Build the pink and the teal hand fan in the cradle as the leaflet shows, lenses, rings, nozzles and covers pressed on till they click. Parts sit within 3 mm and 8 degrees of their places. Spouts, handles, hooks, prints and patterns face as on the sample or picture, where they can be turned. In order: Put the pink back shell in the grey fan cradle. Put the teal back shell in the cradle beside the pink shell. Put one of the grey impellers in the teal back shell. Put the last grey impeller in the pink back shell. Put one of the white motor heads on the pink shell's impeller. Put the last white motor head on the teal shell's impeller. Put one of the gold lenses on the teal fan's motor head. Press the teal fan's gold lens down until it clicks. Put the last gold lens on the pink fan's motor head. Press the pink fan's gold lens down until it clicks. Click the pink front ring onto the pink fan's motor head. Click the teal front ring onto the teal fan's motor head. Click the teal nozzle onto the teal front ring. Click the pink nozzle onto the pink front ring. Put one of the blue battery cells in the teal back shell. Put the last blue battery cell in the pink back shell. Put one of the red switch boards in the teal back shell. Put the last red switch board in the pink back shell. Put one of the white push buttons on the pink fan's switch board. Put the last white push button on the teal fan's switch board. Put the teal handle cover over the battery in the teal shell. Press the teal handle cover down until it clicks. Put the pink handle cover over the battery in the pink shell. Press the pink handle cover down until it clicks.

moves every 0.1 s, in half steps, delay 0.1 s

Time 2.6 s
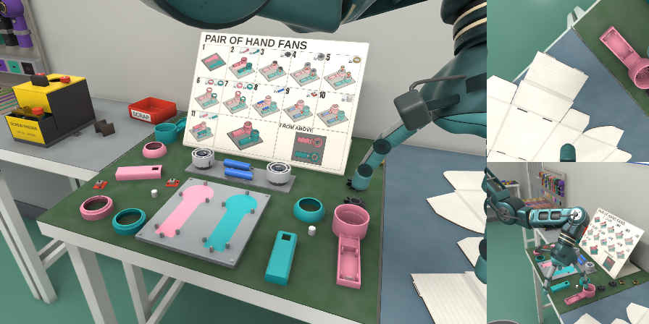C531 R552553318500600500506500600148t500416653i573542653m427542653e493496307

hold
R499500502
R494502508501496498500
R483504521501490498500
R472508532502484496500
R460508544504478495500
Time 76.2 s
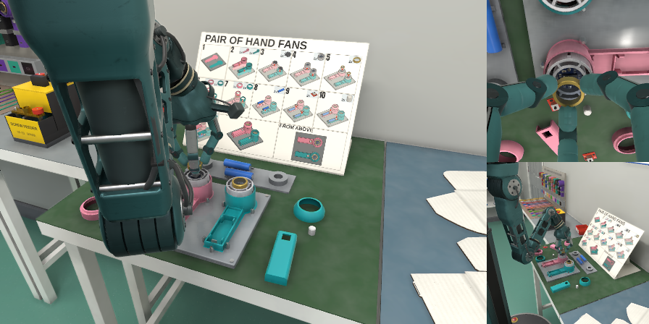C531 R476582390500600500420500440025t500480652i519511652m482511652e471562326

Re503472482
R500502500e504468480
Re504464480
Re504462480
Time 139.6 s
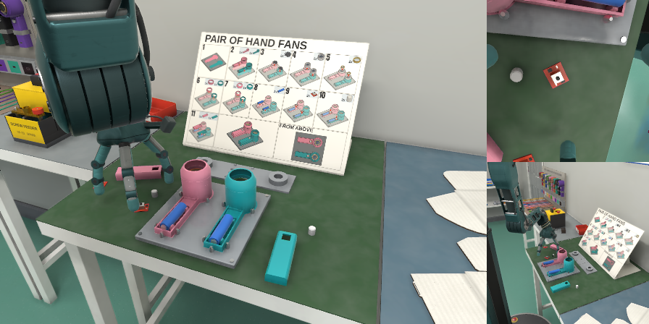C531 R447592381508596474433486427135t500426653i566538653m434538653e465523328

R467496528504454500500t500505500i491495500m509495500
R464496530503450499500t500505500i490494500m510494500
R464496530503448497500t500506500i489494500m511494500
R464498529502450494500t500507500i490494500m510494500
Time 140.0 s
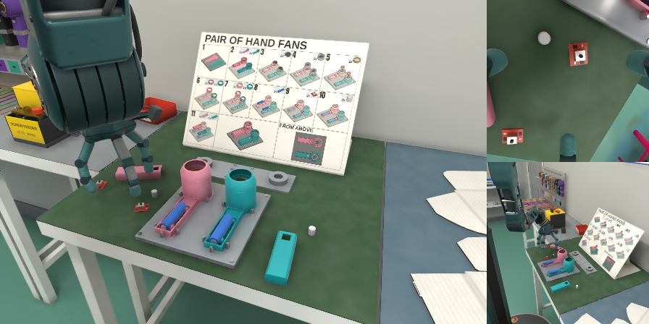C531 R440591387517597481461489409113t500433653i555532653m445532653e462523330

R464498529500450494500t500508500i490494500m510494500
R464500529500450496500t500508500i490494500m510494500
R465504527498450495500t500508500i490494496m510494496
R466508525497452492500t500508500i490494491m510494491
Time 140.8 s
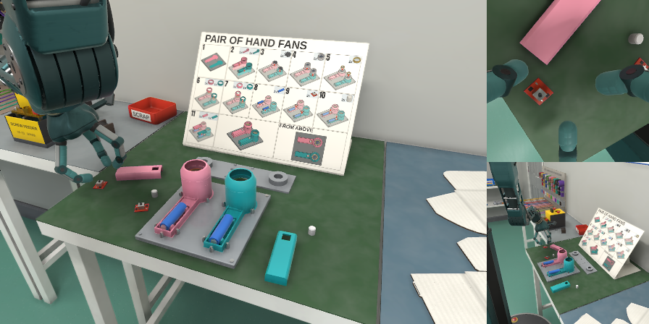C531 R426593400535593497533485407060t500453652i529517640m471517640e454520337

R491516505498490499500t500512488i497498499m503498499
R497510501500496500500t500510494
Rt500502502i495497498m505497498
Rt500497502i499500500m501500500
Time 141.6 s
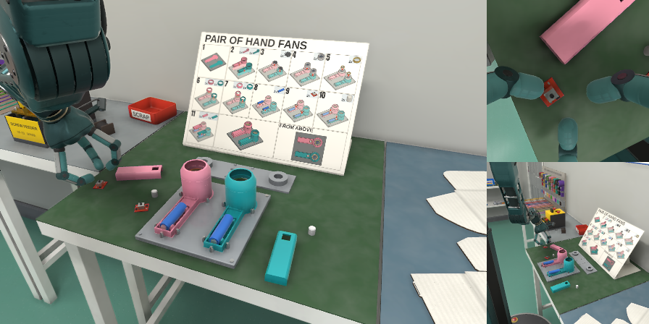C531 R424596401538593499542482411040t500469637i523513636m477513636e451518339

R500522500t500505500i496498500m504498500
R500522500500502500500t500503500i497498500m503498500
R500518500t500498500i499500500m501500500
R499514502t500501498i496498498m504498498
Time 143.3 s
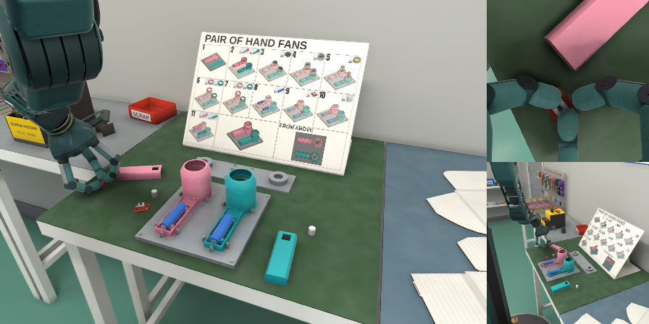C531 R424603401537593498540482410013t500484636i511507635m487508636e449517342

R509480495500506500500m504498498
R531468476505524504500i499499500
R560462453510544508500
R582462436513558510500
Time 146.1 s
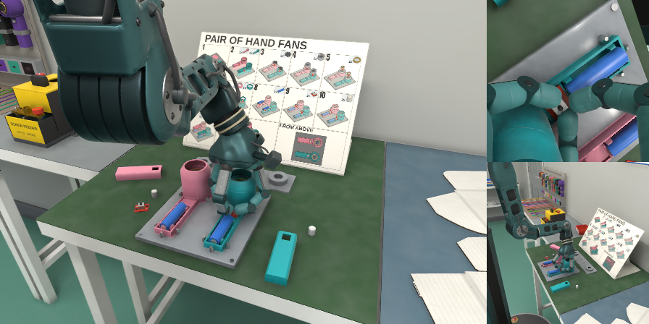C531 R494597368487593465402483489011t500485637i509505634m487508636e474524323

R500504500
hold
hold
hold
Rt500501499m502498498
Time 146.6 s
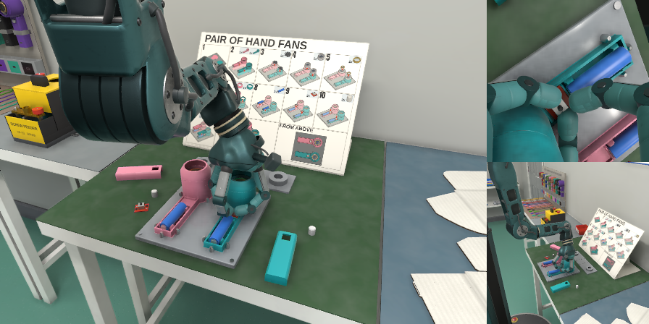C531 R494598368487593465402483489011t500485637i509505634m487508636e474524323

Rt500500501m501500500
Rt500499500i501501500m499501500
Rt500498500i502501500m498501500
Rt500497499i503502500m497502500
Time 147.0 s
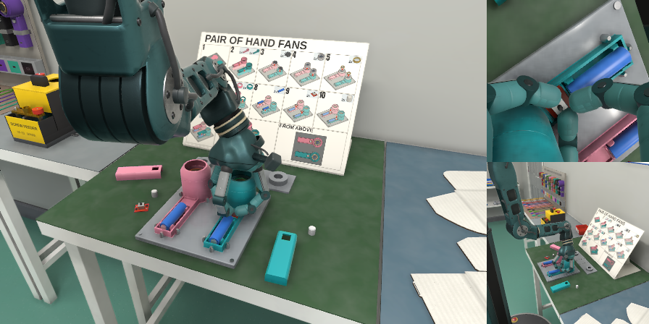C531 R494598368487593465402483489012t500484637i510505634m487508636e474524323

Rt500497500i505503501
Ri505503502m498501500
Rt500499500
hold
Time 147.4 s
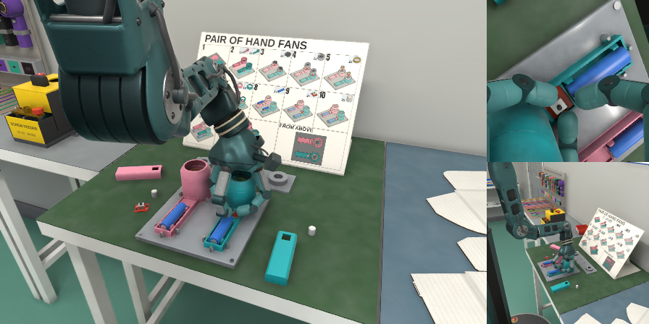C531 R494598368487593465402483489020t500481637i514508635m484509636e474524323

Ri502501501
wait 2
R500484500t500495500i505503501m495503500
R499464497t500492500i508504501m492504500
R493450486507496499500
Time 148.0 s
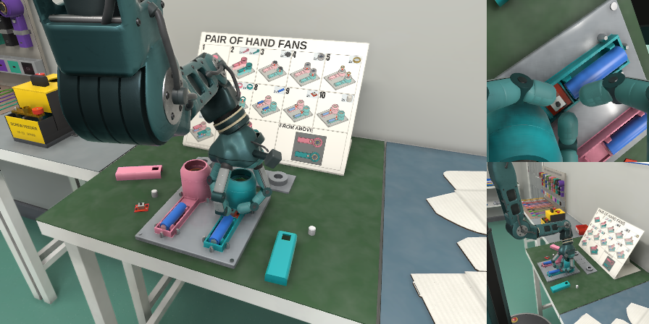C531 R494597368487593465402483489023t500480636i517510636m483510636e474524323

R481444477515490495500t500496500
R456450482516482493500
R426462496508474490500t500499500
R401484515502468490500
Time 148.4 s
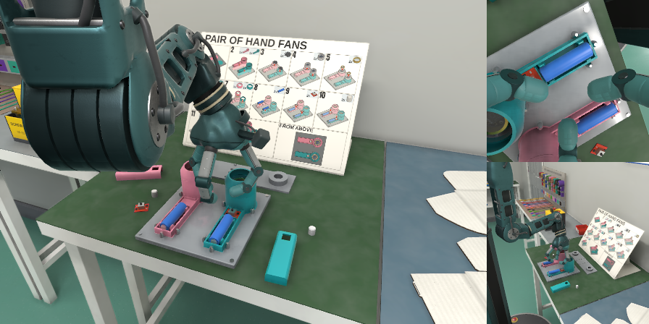C531 R487585365495596473403488477039t500472636i524514637m476514636e472524311

R387502534494466493500
R379512537491466496500
R379516532490466498500
R399532534488470504500
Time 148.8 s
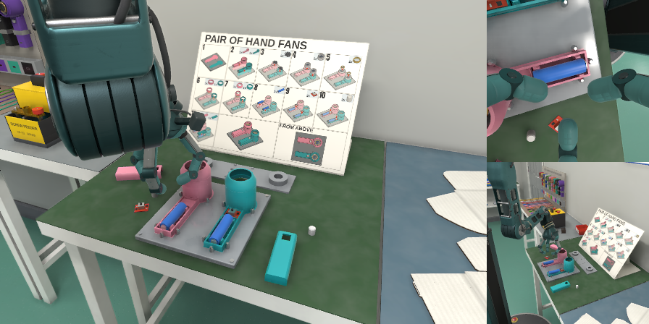C531 R466584370506595471410493456039t500472636i524514637m476514636e472524318

R428548539487478512500
R461550532490488513500
R488540519495496511500
R501524509
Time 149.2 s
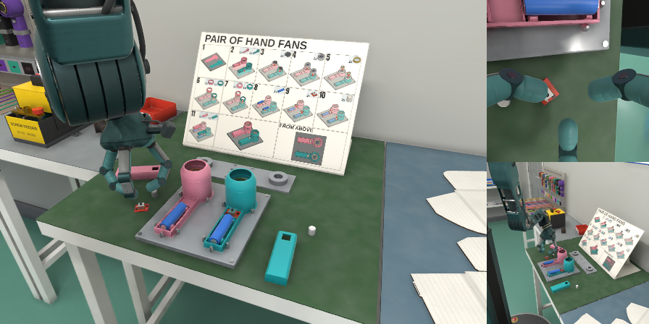C531 R449593377508593464420484442039t500472636i524514637m476514636e463522332

hold
hold
R498498499500500500500
R498502499t500503500i497498500m502499500
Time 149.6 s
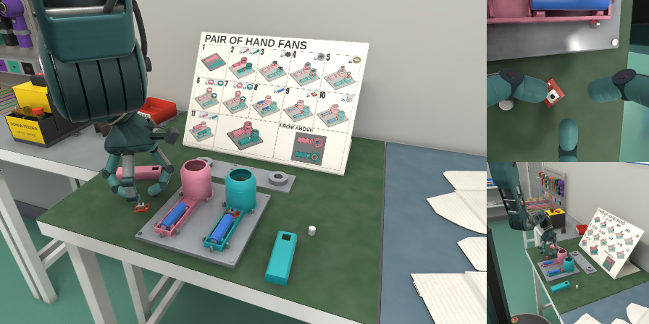C531 R449596378505593463420482443039t500472636i524514637m476514636e463522333

R500510500t500505500i495497500m504498500
R502520501500498500500t500505500
R500522500t500504500i496497499m504498500
R500522500t500503500m504498500
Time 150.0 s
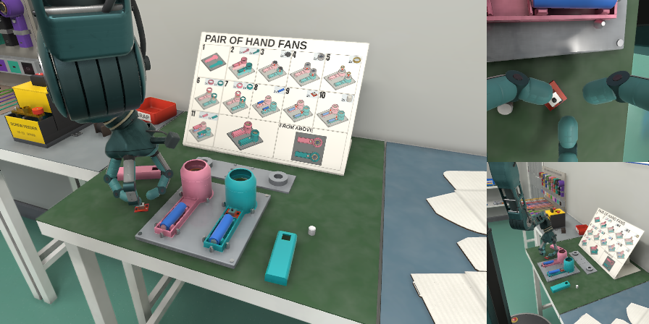C531 R449599378506593463421481442030t500477636i520511637m479512636e463522334

R500518500t500499500m501499500
R500512500t500501499i495497498m504498498
R500506500t500499500i499500500m501500500
Rt500502499i498499499m503498499
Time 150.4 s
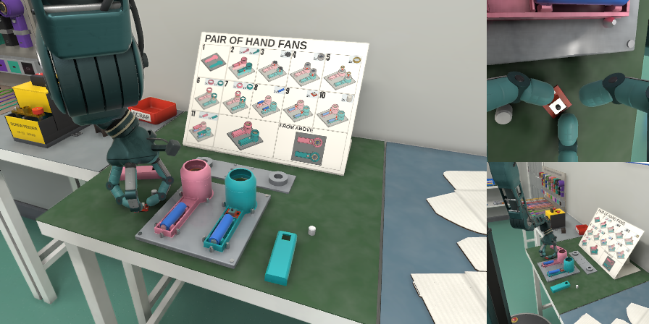C531 R449602378506593463421482442024t500478636i516509636m482510636e462521335

Rt500501501i502501501m500500501
hold
Rt500502501i499499501m501499501
R500502500t500505500i496498500m504498500
R500504500t500505500i496498500
Rt500505500i496498500m504497500
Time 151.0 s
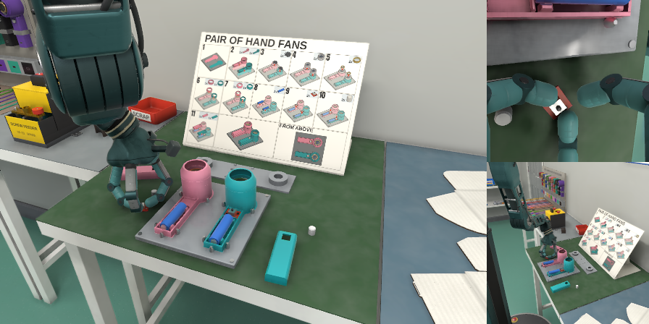C531 R449603378506593463421482442018t500482637i515509636m485509636e462521335

Rt500500499i499500500m501500500
Rt500501498i497498498m503498498
Rt500502497i496498497m504498496
R500498500m504498497
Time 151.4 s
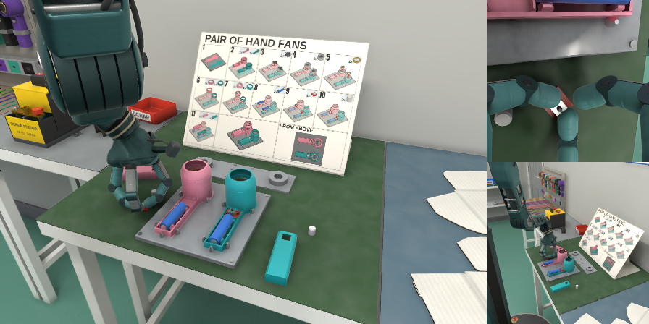C531 R449603378505593463421482442013t500484636i512507635m487507636e462521335

R501484498501500498500t500503499
R503468493502504494500
R513448479510518487500
R527434470515532480500
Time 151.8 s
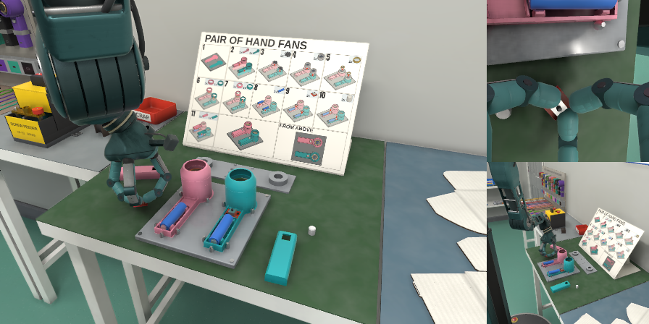C531 R450599378507593464420484443011t500484636i509505634m487507636e462522334

R555444471512542486500
R582464480508548497500
R588494502498546510500
R576520520492538520500
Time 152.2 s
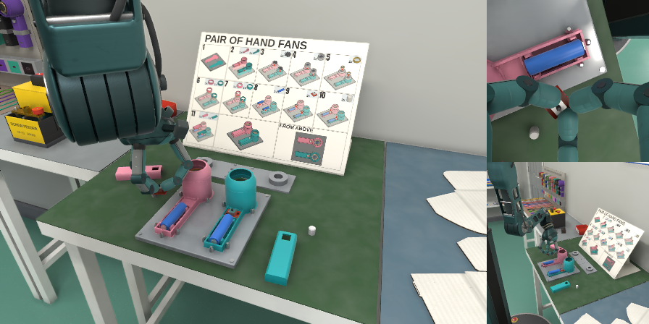C531 R463588372503595470404494472011t500484636i509505634m487507636e469524324

R546530525491524518500
R518528520493512512500
R503516510496504505500
R499504502
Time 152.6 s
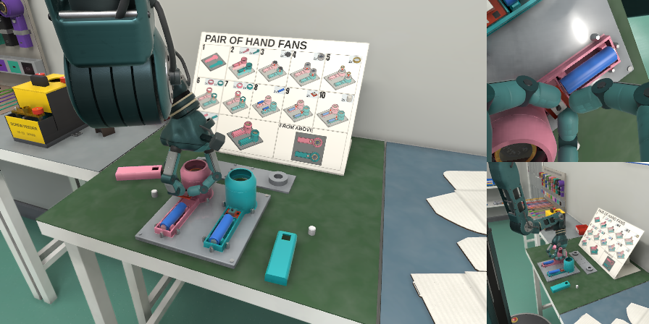C531 R471593377486593466402481488011t500484636i509505634m487507636e471523330

R500500500
hold
hold
R499508502502504496500
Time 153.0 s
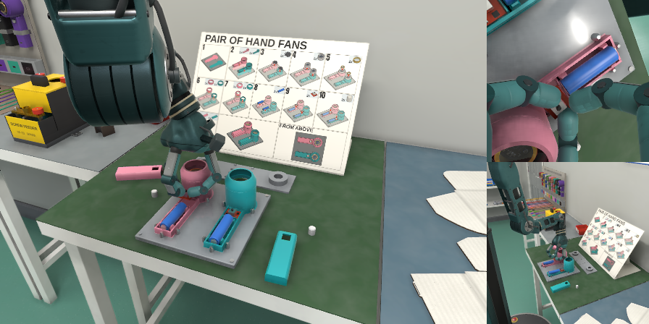C531 R471594377486593465402481489011t500484636i509505634m487507636e471523331

R497514501503508493500
R498514499502506494500
R498512499
R500510500
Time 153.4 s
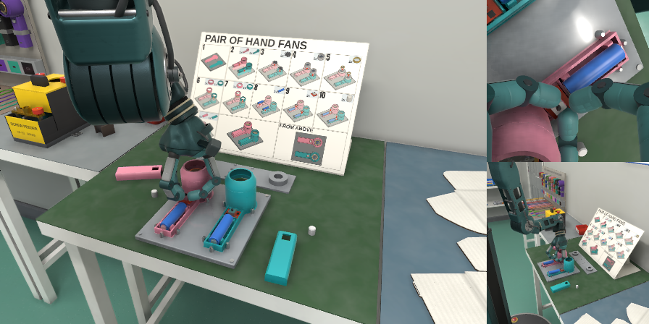C531 R471596377488594467401485492011t500484636i509505634m487507636e470523331

R500508500
R500506500
R500504500t500504498m503498499
hold
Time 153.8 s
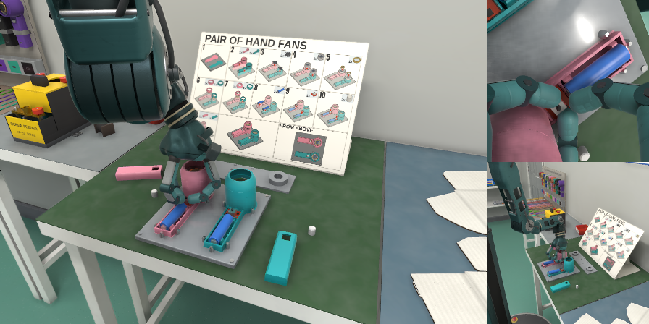C531 R471598377488594467401485492011t500484636i509505634m487507636e470523332

hold
hold
Rt500502499m502499499
Rt500499500m500500499
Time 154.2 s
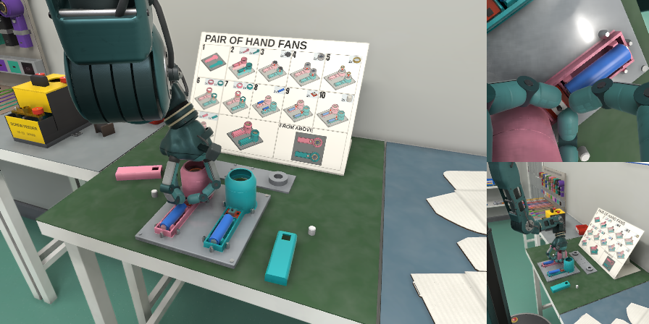C531 R471598377488594467401485492011t500485636i509505634m487507637e470523332

Ri501501500m499500500
Rt500498500i502501500m498501500
Rt500497500i503502500m497502500
Rt500497500i505503501m497502500
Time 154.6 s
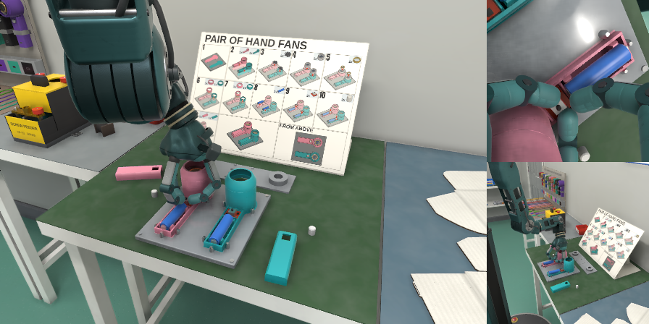C531 R471598377488594467401485492012t500483636i510506633m487508636e470523332

Ri505503502
hold
Ri503502502
hold
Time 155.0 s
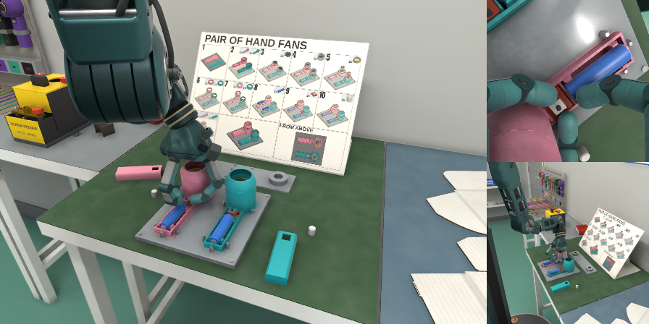C531 R471598377488594467401485492020t500481636i515509635m484509636e470523332

hold
R500484500t500495500i505503500m495503500
R499468497503500499500t500494500i506503500m494503500
R490458487509500495500
R476454479515498489500
